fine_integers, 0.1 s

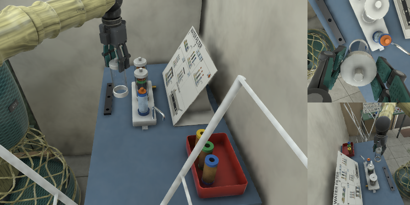R 648 60 273, -1 1 -100, 85 -53 -1, 56. Camera 870 -713 721, -9 77 -63, 100 9 -3
64800,6037,27310,-27402,-15191,44,5628

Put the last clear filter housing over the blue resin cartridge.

66716,6134,29591,-23603,-20702,-28,4254
